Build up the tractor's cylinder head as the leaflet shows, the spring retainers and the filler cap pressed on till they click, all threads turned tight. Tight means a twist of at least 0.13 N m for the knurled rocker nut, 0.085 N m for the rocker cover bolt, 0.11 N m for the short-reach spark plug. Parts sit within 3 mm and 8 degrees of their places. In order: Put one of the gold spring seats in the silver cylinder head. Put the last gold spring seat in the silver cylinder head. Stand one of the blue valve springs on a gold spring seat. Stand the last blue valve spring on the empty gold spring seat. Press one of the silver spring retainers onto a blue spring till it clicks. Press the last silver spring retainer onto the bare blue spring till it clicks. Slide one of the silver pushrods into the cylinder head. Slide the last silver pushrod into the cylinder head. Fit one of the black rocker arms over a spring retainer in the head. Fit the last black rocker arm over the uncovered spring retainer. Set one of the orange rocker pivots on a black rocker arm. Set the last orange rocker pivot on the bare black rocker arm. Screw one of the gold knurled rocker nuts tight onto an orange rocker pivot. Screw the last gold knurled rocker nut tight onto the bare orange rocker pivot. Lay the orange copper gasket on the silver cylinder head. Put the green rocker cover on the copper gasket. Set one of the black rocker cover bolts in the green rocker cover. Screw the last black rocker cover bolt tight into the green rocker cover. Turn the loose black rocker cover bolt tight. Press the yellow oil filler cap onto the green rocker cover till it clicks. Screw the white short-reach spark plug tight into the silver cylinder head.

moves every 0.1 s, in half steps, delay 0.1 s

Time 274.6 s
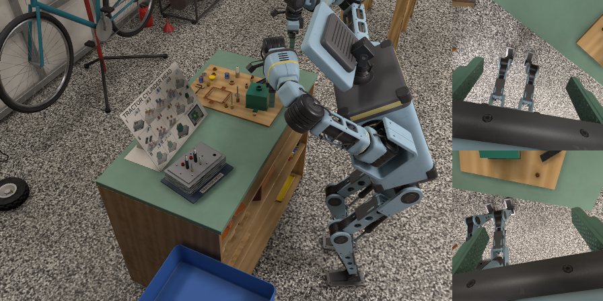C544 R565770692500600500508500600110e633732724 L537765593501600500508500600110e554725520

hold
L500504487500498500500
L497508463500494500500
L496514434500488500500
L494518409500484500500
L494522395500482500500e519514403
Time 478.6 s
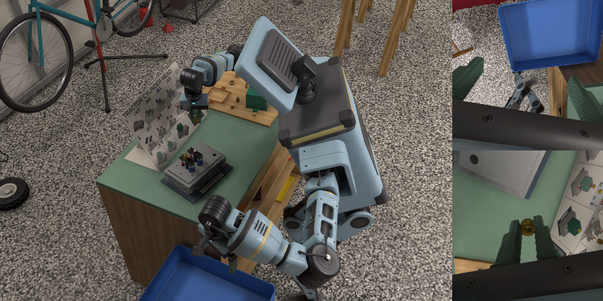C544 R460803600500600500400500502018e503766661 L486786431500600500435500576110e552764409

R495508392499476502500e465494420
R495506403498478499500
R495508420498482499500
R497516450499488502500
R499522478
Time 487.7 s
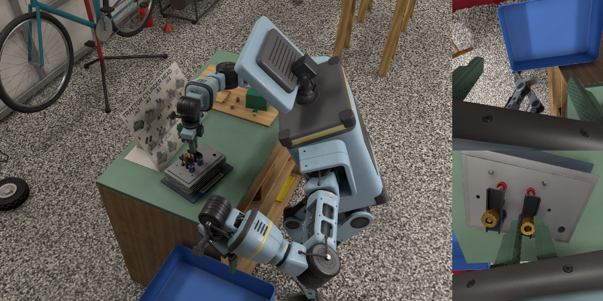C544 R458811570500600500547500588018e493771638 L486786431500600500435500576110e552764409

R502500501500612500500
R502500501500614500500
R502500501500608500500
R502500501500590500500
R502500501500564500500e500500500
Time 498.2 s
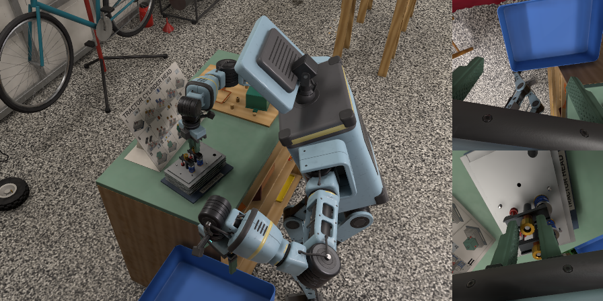C544 R459811570500600500572500431024e493767639 L486786431500600500435500576110e552764409

R500498500500534500500
R501498498500576500500
R501498498500602500500
R501498498500610500500e499498497
R501498498500612500500
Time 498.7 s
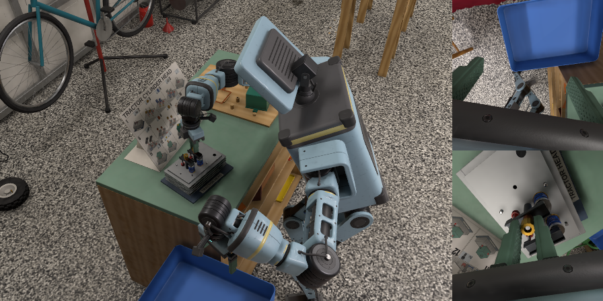C544 R459811570500600500542500409018e493768639 L486786431500600500435500576110e552764409

R499498497500612500500
R499498497500612500500e501500498
R499498497500612500500
R499498497500612500500
R498498499500614500500e500500500
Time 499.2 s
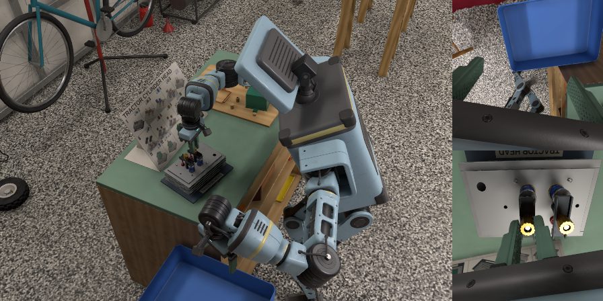C544 R459811570500600500443500418018e493768638 L486786431500600500435500576110e552764409

R498498499500612500500
R498498499500612500500
R498498499500612500500
R498498499500612500500e500498500
R498498499500612500500
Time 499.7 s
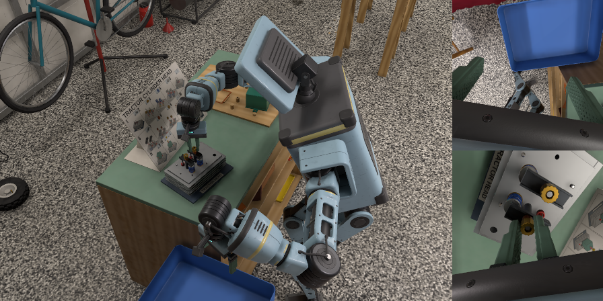C544 R458811570500600500402500518018e493769638 L486786431500600500435500576110e552764409

R497498501500612500500
R499498502500614500500
R499498502500614500500e500500500
R499498502500612500500
R499498502500612500500
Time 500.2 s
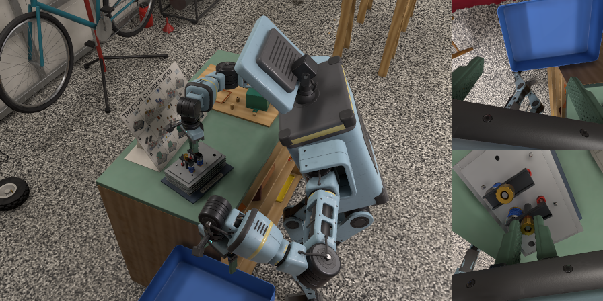C544 R458811570500600500466500594018e493770638 L486786431500600500435500576110e552764409

R500498500500612500500
R502498501500612500500e500500500
R502498501500612500500
R502498501500614500500
R502498501500612500500e500502500
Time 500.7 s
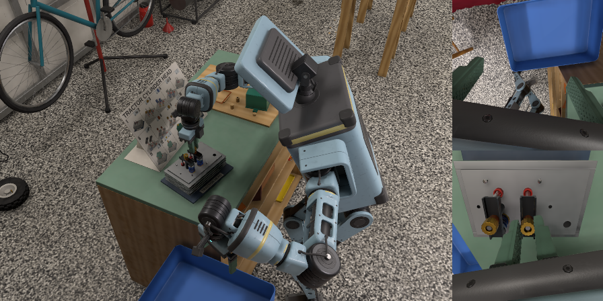C544 R458811570500600500555500583018e493771638 L486786431500600500435500576110e552764409

R502498501500612500500
R502498501500608500500
R503498499500588500500
R503498499500564500500
R503498499500536500500
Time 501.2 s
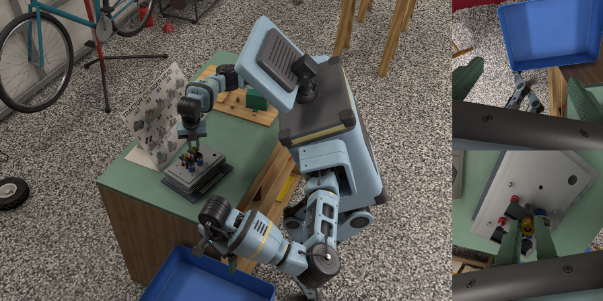C544 R458812571500600500600500502018e493772638 L486786431500600500435500576110e552764409

hold
R500498500500502500500
Re499492502
hold
hold
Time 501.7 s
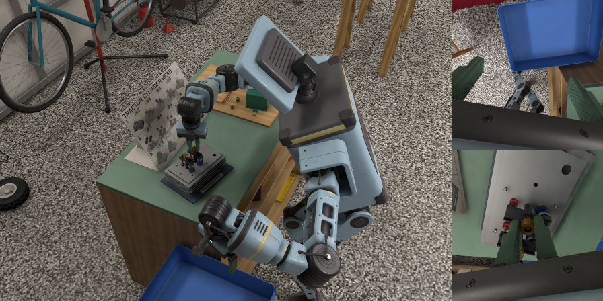C544 R458812571500600500599500486018e493772638 L486786431500600500435500576110e552764409

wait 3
R501496498
hold
hold
R500496500500476500510
R500496500500450500507
R500500500500422500500
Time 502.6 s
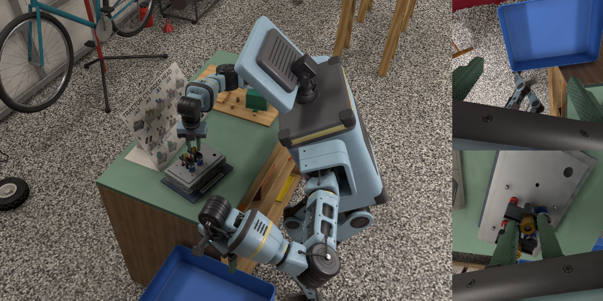C544 R458811570500600500600500498028e493772638 L486786431500600500435500576110e552764409

R500502500500400500500
R499502502501390498500e499490502
R499500502501388498500
R498500499500388500500
R499500497500388500500
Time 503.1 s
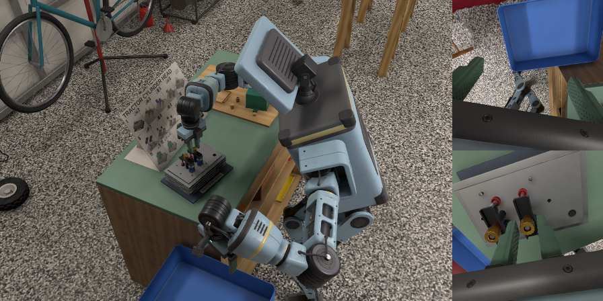C544 R458811570500600500552500585025e493771638 L486786431500600500435500576110e552764409

R499500497500388500500e500492500
R500500500500386500500
R500500500500388500500
R501500498500388500500
R499500497500388500500e500492500
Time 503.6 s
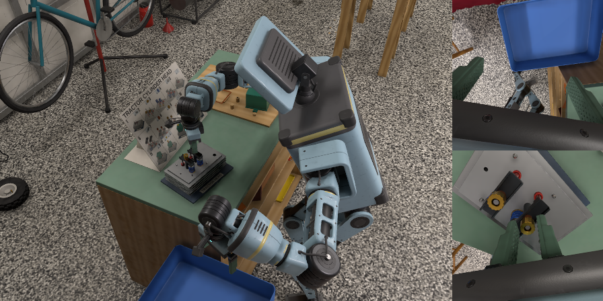C544 R458811570500600500463500593025e493770638 L486786431500600500435500576110e552764409

R500500500500388500500
R500498500500388500500
R503500499500388500500
R501500498500388500500e500494500
R500500500500388500500
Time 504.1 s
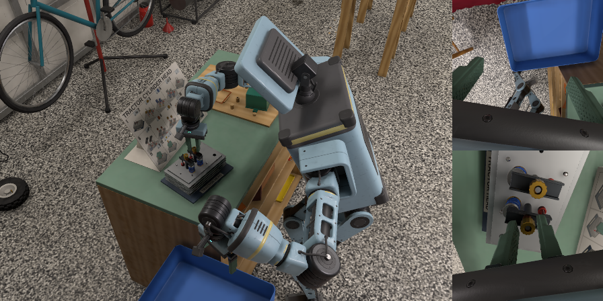C544 R458811570500600500400500505025e493768638 L486786431500600500435500576110e552764409

R500500500500388500500
R502502501500388500500
R502500501500386500500e501494503
R502500501500388500500
R502498501500388500500
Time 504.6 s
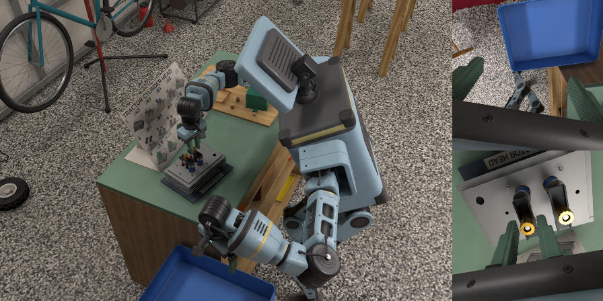C544 R459811570500600500437500423025e493768638 L486786431500600500435500576110e552764409

R500500500500386500500
R500500500500388500500e501494503
R500500500500388500500
R499498502500388500500
R499500502500392500500
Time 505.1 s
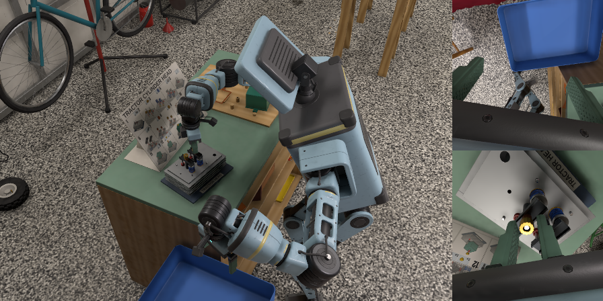C544 R459811570500600500544500410025e493767638 L486786431500600500435500576110e552764409

R499500502498410499500e500496504
R500500500498438499484
R500500500500488500500
R502500501500536500500
R503500499500574500500
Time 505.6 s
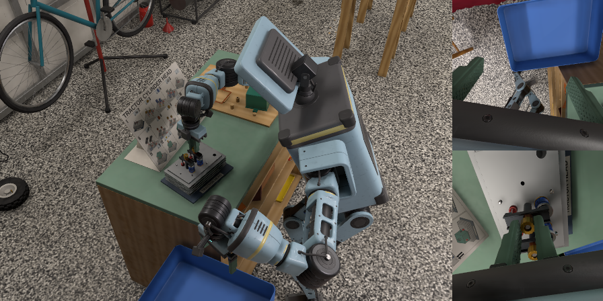C544 R458811570500600500571500430018e493767639 L486786431500600500435500576110e552764409

R503500499500598500500
R501500498500608500500e499498497
R501500498500612500500
R501500498500610500500
R501500498500610500500
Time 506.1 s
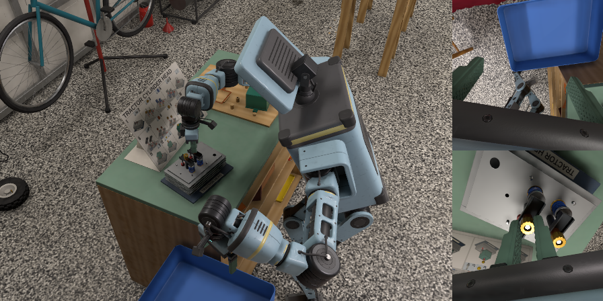C544 R458811570500600500483500401017e493768638 L486786431500600500435500576110e552764409

R501500498500610500500e499498497
R501500498500610500500
R499500497500610500500
R499500497500610500500
R499500497500610500500e501498498
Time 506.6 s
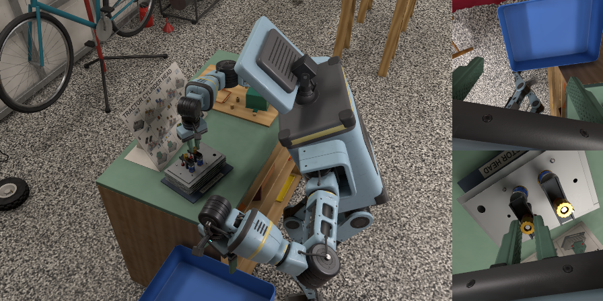C544 R458811570500600500411500454017e493768638 L486786431500600500435500576110e552764409

R499500497500610500500
R499500497500612500500
R498500499500612500500
R498500499500610500500e501502503
R498500499499610502500
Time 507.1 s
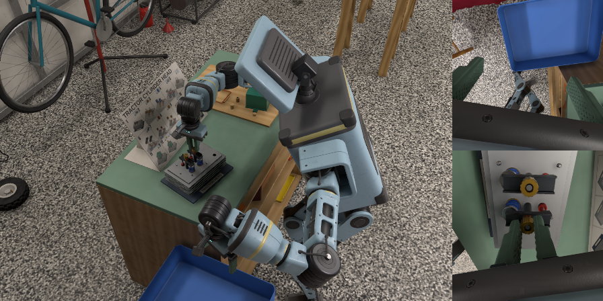C544 R458811570500600500420500560017e493769638 L486786431500600500435500576110e552764409

R498500499499610502500
R498500499500610500500e500502500
R498500499500610500500
R500500500500612500500
R499500502499612502500
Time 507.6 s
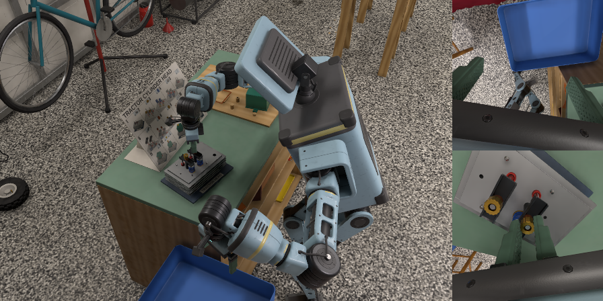C544 R458811570500600500509500600017e493770638 L486786431500600500435500576110e552764409

R499500502500610500500e501500503
R500500500500610500500
R500500500500608500500
R502500501500588500500
R502500501500564500500
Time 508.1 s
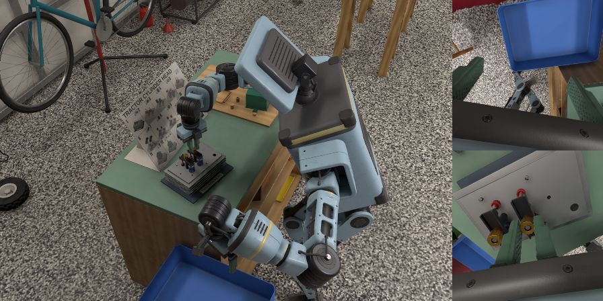C544 R458811570500600500586500551017e493772638 L486786431500600500435500576110e552764409

R500500500500536500500
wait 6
R502502501
hold
hold
R500502500500478500510
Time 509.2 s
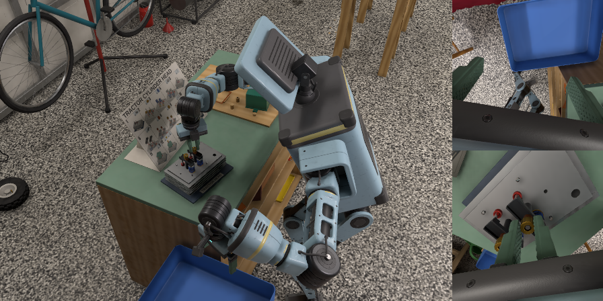C544 R458811570500600500593500537018e493772638 L486786431500600500435500576110e552764409

R500502500500454500507e499492502
R500500500500426500500
R500498500500406500500
R498500499500396500500
R498500499500394500500e500492500
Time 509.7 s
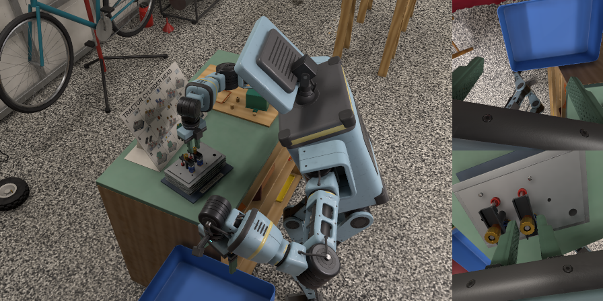C544 R458812570500600500564500577025e493771638 L486786431500600500435500576110e552764409

R498500499500394500500
R498500499500398500500
R500502500500416500500
R500500500500442500484
R500500500500486500500
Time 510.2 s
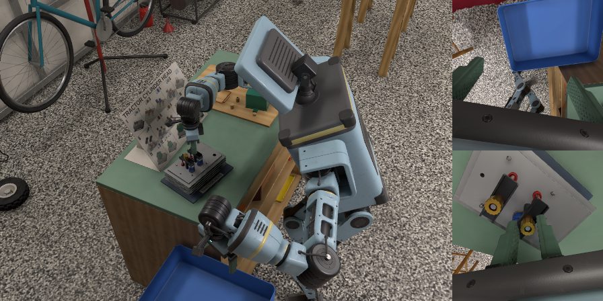C544 R458812570500600500473500596024e493770638 L486786431500600500435500576110e552764409

R500500500500530500500e501494503
R500500500500564500500
R500500500500582500500
R500500500500574500500
R500500500500554500500
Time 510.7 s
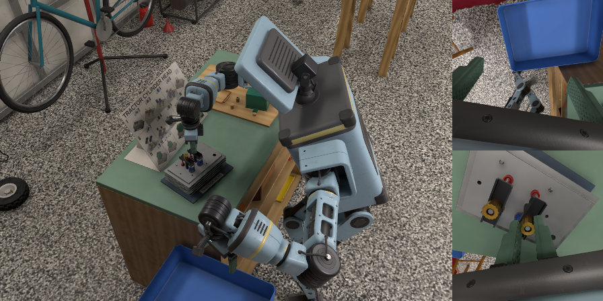C544 R458812570500600500514500599017e493770638 L486786431500600500435500576110e552764409

R502500501500530500500
hold
hold
R500500500500514500500
R500500500500526500500
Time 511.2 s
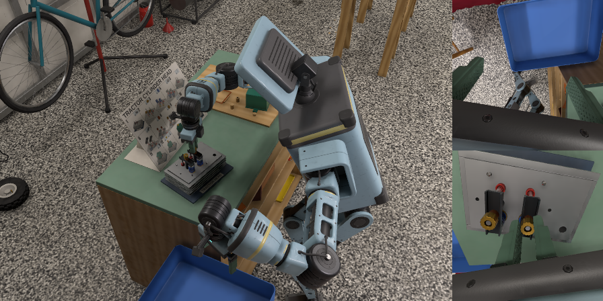C544 R458812570500600500531500595017e493771638 L486786431500600500435500576110e552764409

R500500500500532500500
R500500500500530500500
R500500500500520500500
hold
hold
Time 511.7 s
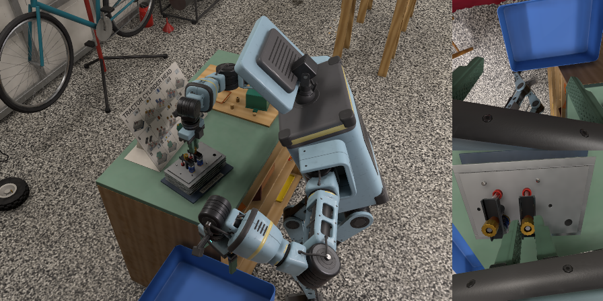C544 R458812570500600500552500586018e493771638 L486786431500600500435500576110e552764409

R500500500500502500510
hold
hold
hold
R500496500
R500478500e499480502
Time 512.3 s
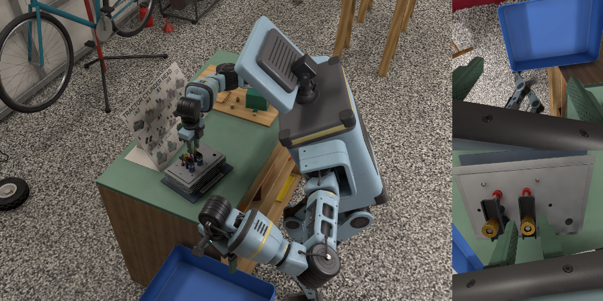C544 R458812570500600500553500585028e493771638 L486786431500600500435500576110e552764409

R501460503500498500505e500462504
R502458514500494500500e503462512
R503468530500488500500e509466528
R506492554500478500500e515476549
R506508571500470500500e522492566
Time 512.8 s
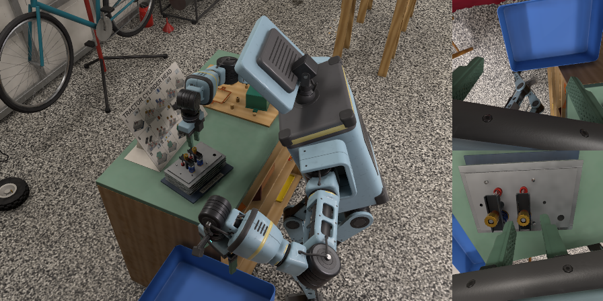C544 R459803575500600500547500588033e495762644 L486786431500600500435500576110e552764409

R509518584500466500500e527510570
R509518588500464500500e534514573
R509520590500464500500e539514573
R509522590500464500500e542512570
R509522590501464498500
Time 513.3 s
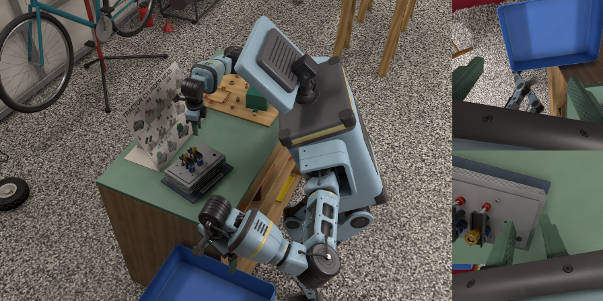C544 R461808598500600500516500599033e504765664 L486786431500600500435500576110e552764409

R509520590501462498500
R509520588500462500500
R509520588500464500500
R511520589500464500500
R510520591500462500500
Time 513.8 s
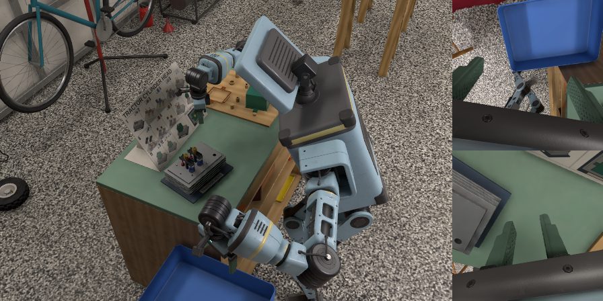C544 R463813619500600500485500599033e515768676 L486786431500600500435500576110e552764409

R509520590502464501500e551500542
R509520590502464501500e554498541
R509520590500462500500e552500535
R509522588500462500500e551502533
R509520590500462500500
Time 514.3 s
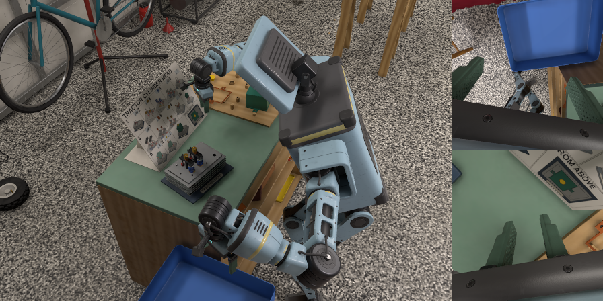C544 R466819644500600500453500588033e529769688 L486786431500600500435500576110e552764409

R511522589501464498500
R509516590500464500500
R509520588502462501500
R509520588502462501500
R509524586500464500500
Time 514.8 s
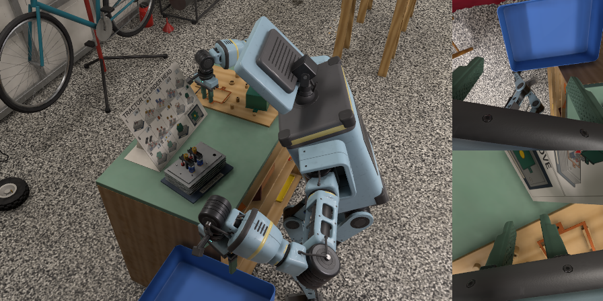C544 R469824668500600500426500567033e541770694 L486786431500600500435500576110e552764409

R506538571500470500500
R506552554502478501500
R503552530502488501500
R501542512
R499524502500498500500
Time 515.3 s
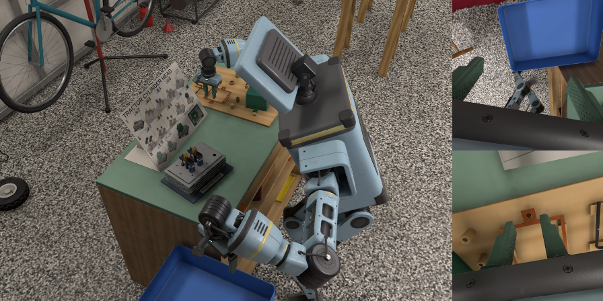C544 R470835684500600500412500548033e547772696 L486786431500600500435500576110e552764409

R500508500
hold
hold
R498512499
R499524497
